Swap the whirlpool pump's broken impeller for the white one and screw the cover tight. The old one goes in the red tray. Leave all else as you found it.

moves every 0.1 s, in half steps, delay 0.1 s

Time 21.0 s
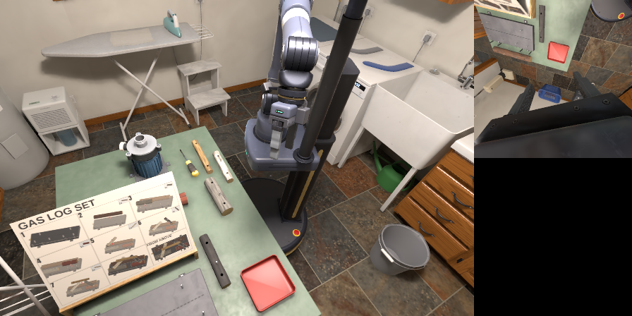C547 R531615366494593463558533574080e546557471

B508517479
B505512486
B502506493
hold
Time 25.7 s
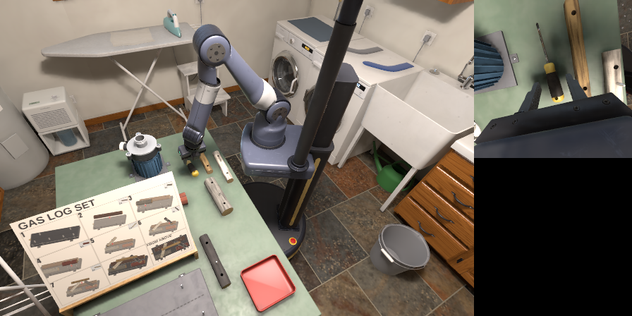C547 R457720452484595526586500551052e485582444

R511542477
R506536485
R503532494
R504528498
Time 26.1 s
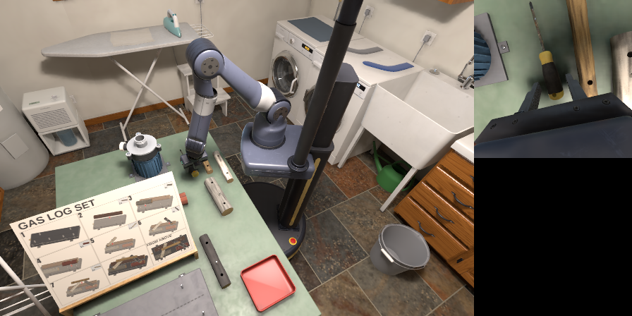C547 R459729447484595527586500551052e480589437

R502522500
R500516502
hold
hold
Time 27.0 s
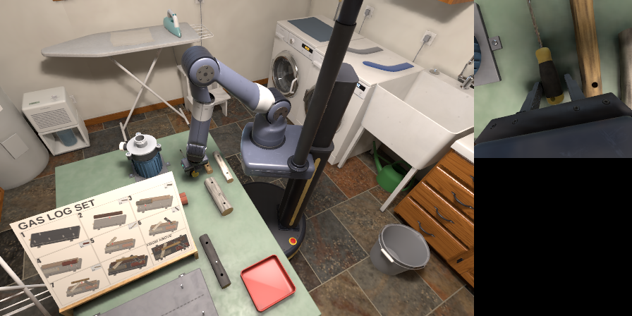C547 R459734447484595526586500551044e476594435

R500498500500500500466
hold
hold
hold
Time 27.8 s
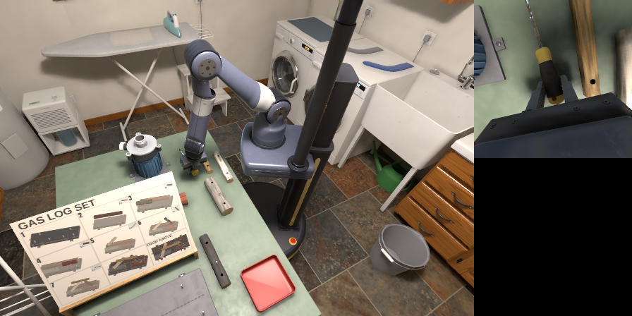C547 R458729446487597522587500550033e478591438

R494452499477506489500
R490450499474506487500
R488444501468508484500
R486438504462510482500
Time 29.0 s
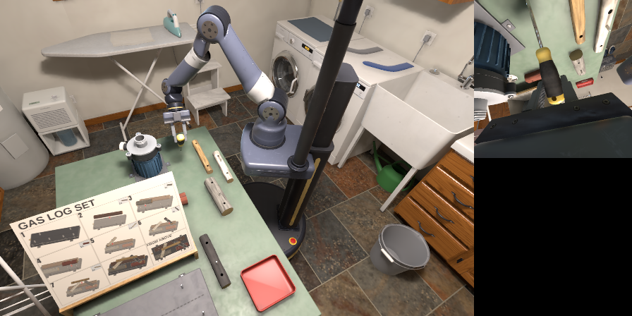C547 R447692456518572433596501527033e485580480

R487480560444512486500
R491492561444512488500
R495504563447512490500
R497512561449512490500
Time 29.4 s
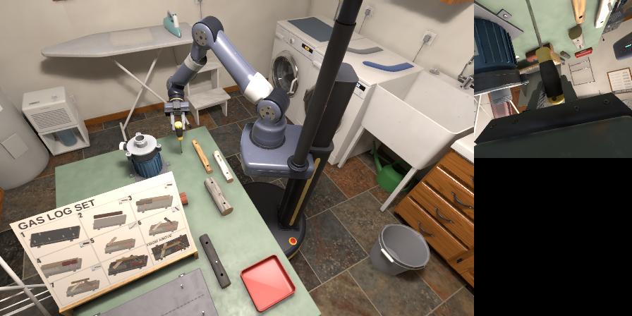C547 R444689469515538409599501517033e478594499

R499518548459510493500
R502522534471508495500
R502520518484504498500
R501516506
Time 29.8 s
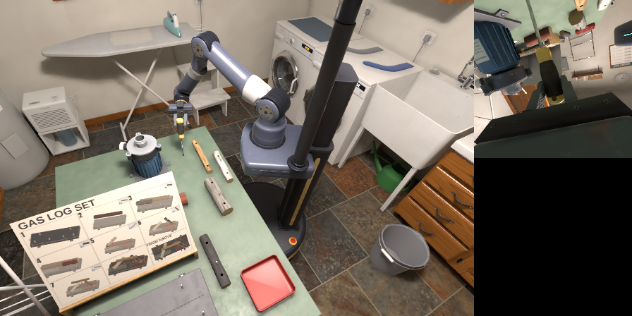C547 R443693479510511401600500510033e473613512

R502508500
hold
hold
hold
R499506510518500500506
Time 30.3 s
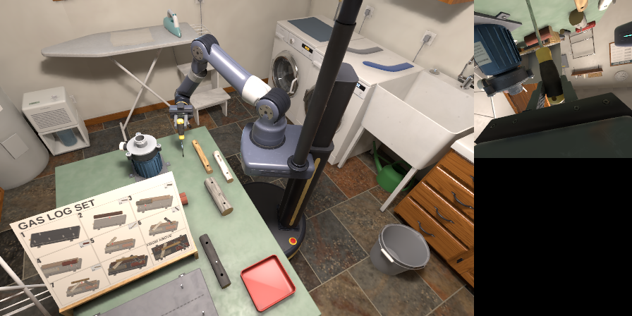C547 R443694479510509401600500510033e473616514

R499510524534500502500
R498514532545500505506
R497514530545500505500
R499514528547500505500
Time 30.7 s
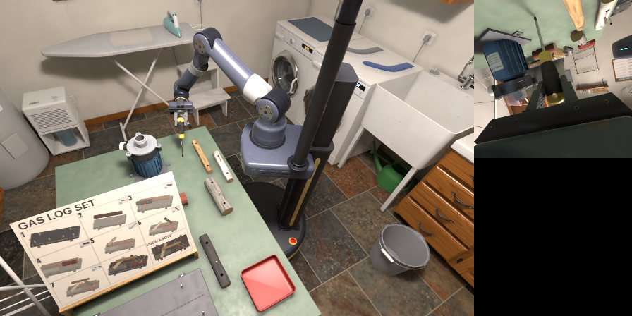C547 R443697485509533406600500510033e476609513

R501514524547500505506
R500510516547500505500
R499506508547500505500
R500504504549500505500
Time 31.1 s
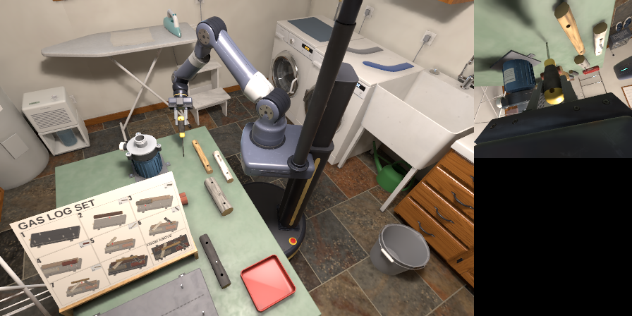C547 R442699489507563422600500510032e480598508

R500502504549500505500
R500502504547500505500
R500502504541500503500
R502500502524500501500
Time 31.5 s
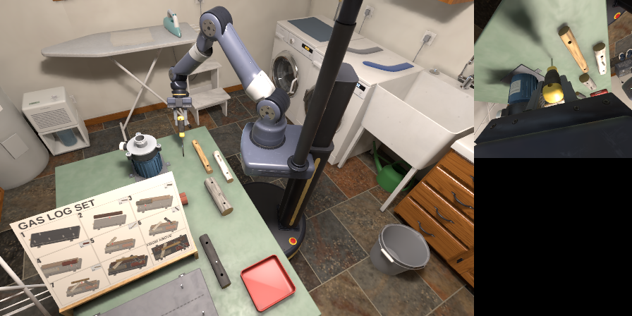C547 R442700490505585448600500510032e485586497

hold
hold
hold
R500480498504506498490
R497460494505514493500
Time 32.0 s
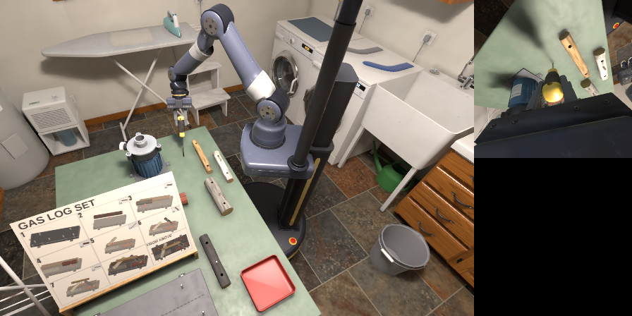C547 R442700490505588453600500510032e487583494

R494444485504530485500
R489440477505548477500
R485438472511568469500
R484438466512582464500
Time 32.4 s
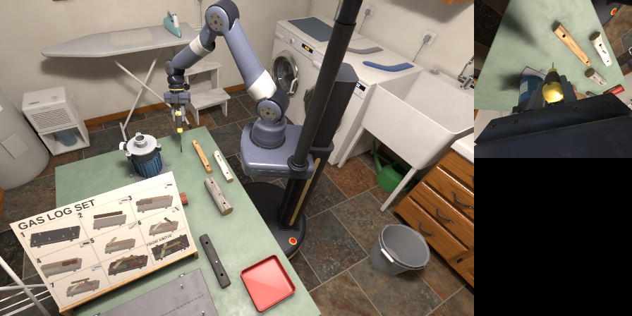C547 R441690487504590457599490487031e492577489

R482438464514588462500
R480436464514590464500
R480436464512592466500
R482434464513594468500
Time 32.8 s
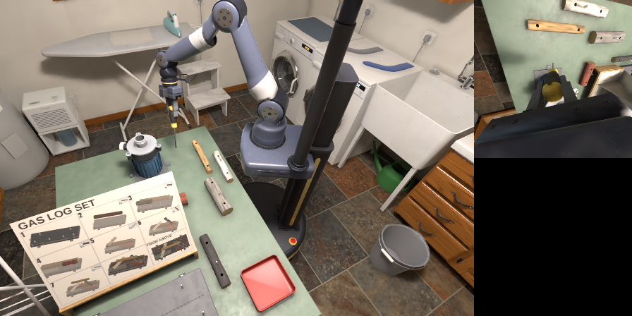C547 R436676480503594465565472429031e498570480

R482432462513596468500
R482434462513598470500
R480436464513598474500
R480440464514596478500
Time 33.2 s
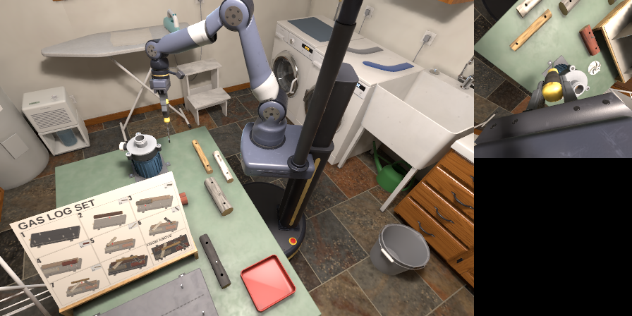C547 R432662472503596473495474404031e504567473

R482442464512596479500
R482446464512598481500
R482450464512598485500
R480454462513600487500
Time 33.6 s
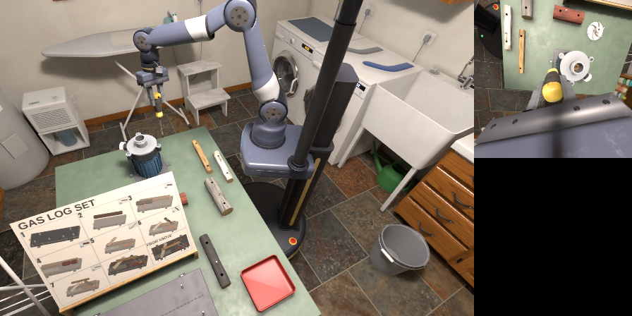C547 R427650464502598482429489430031e506565468

R480462464511600489500
R482472464511600491500
R482480464511600493500
R482488466511596495500
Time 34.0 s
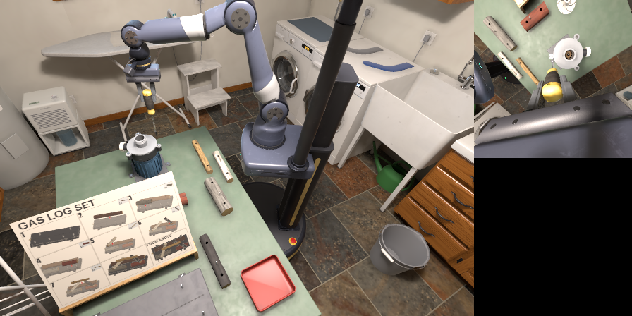C547 R423642456500600491400500497031e505566464

R485500472510584497500
R487512475508570497500
R492520485504546500500
R497522492502528500500
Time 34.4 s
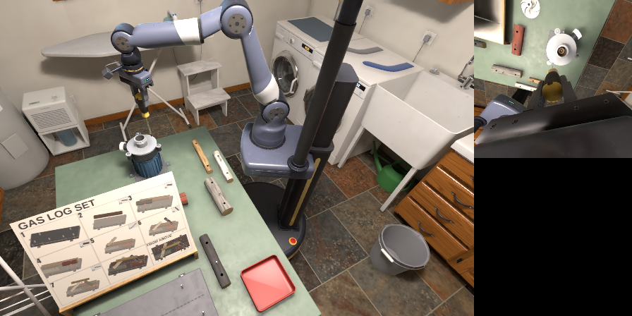C547 R419642449500600499417501556031e501568460

R502514498
R502504500500504500500
hold
hold
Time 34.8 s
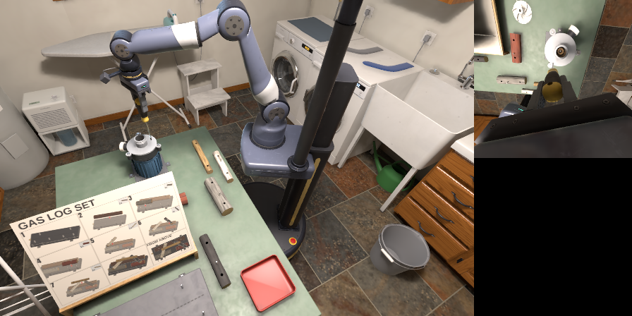C547 R419645448500600500425500567031e500569459

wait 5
R527512503
R545524503
R536526502
R514522500
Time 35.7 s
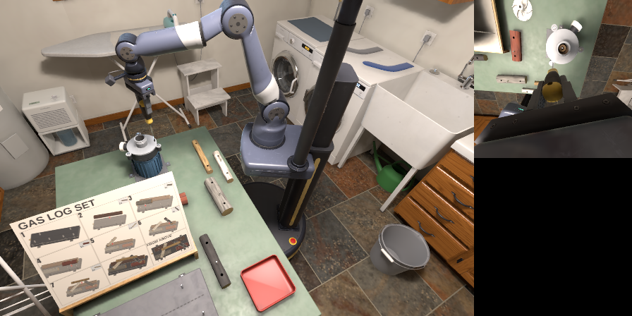C547 R423648448500600500425500567031e503567460

R502520502
R500516502500492500500
R502508502500452500500
R504504502500406500500
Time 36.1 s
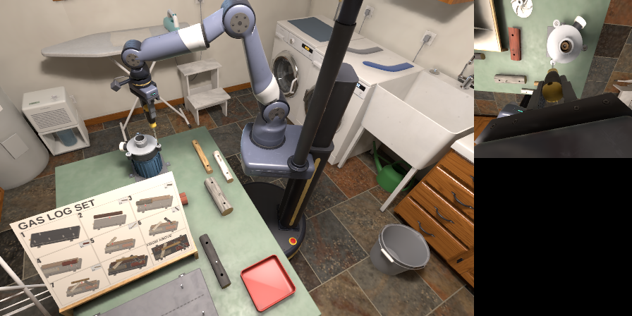C547 R424652448500600500424500565031e503567460

R504504502500386500500
R502504502500382500500
R502504502500380500500
R502504502500380500500
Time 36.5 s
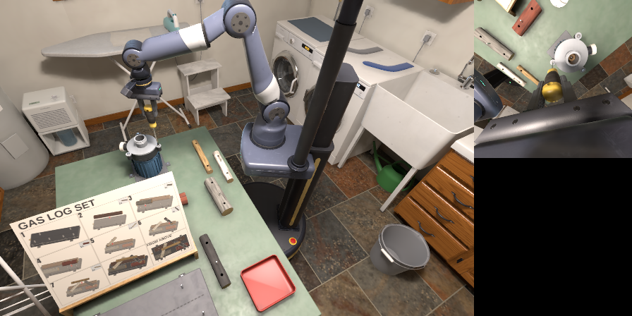C547 R425652448500600500400500493031e504566460

R502504504500380500500
R502502504500382500500
R502502504502380500500
R502502502502380500500
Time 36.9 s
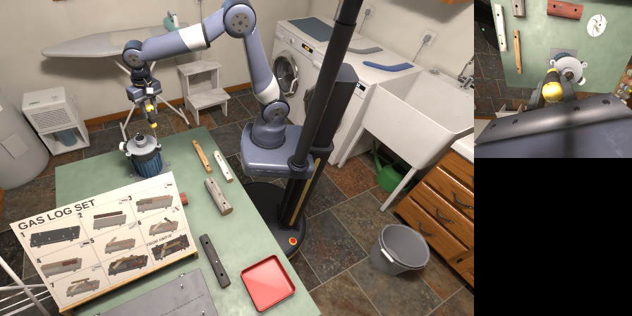C547 R425652448500600499442499418031e504566460

R502502504502382500500
R502502504502380500500
R502502504502380502500
R500502504502380502500
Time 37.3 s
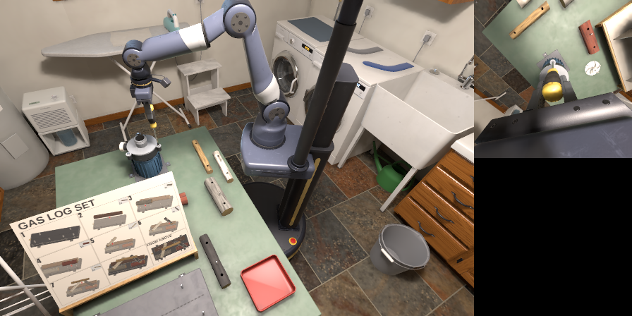C547 R425652448500600499527499404031e504566460

R500502504502382500500
R500502504502382500500
R500502502502380502500
R500502502500382502500
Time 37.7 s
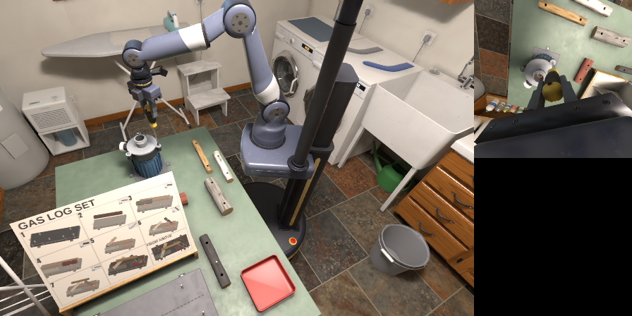C547 R425652448500600500592500461031e504567460

R500502502500380502500
R500502502500382502500
R500502500500380502500
R500502500500388500500
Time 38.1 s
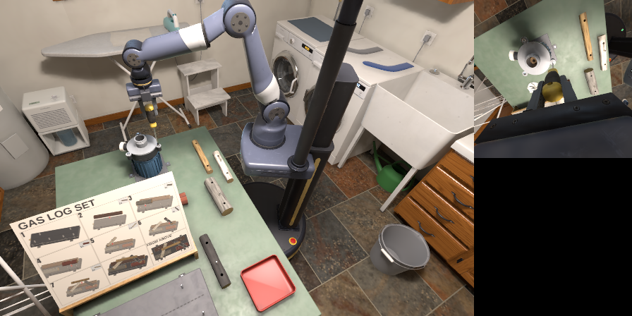C547 R425652448500600500589500546031e504567460

R500502500500430500500
R500502502500474500500
hold
hold
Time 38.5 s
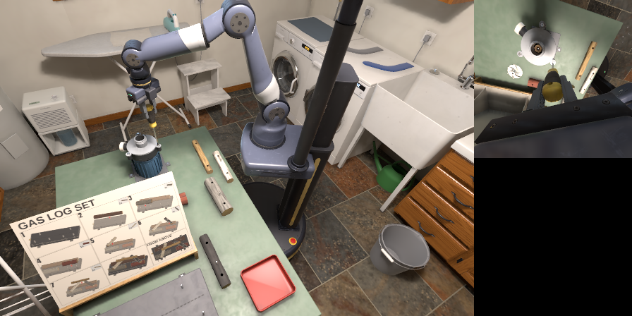C547 R425652448500600500553500585031e503567460

R502492502500496502500
R502482502500502502500
R502482502500544500500
R502492502500592500500
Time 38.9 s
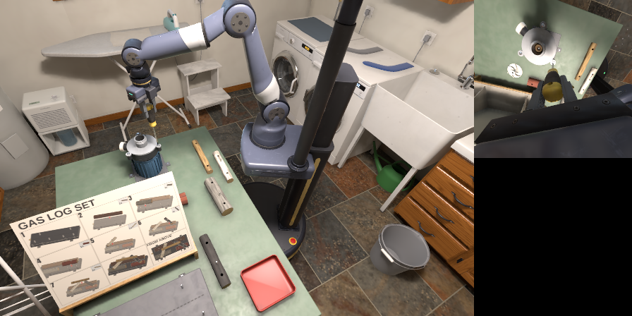C547 R425651448500600500552500585031e504566460

R502498502500614500500
R502498500500620498500
R502500500500618498500
R502500502500618500500
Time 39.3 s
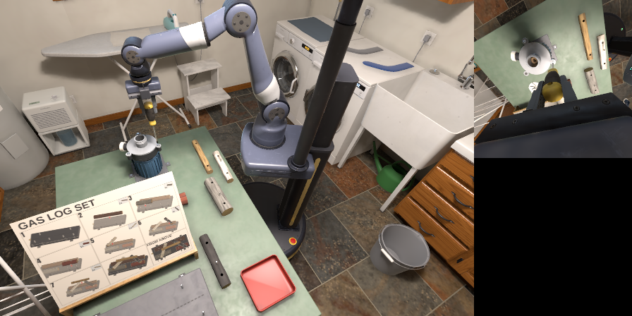C547 R425650448500600500597500524031e504566460

R502498502500618500500
R502498502500618500500
R502498500500620500500
R504498500500618500500
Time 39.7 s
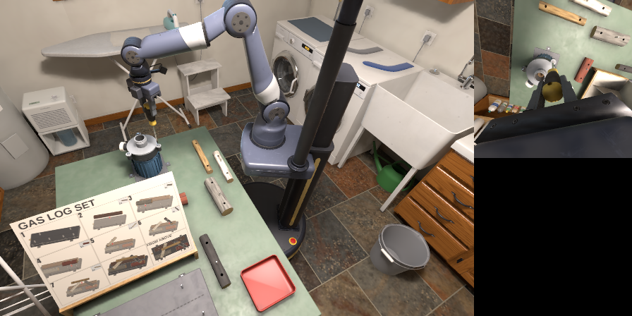C547 R425650448500600500580500439031e504566460

R504498502498618500500
R502498502498620500500
R502498500500618498500
R502500500500620498500
